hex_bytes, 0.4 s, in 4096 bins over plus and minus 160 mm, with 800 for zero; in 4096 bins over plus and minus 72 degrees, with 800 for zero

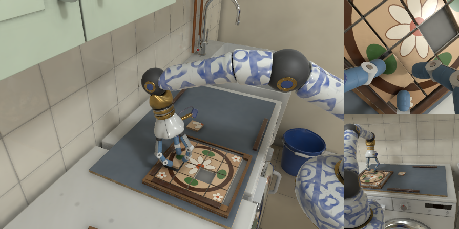R 29 587 652, 27 95 -13, -6 -11 -99, 39, tips 0 -30 146, 20 11 144, -24 17 146. Base. Camera 651, 1 55 83, 100 -2 0

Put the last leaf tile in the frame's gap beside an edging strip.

7D77E38547EB8167EAD3F800800800800800800800800800800800800
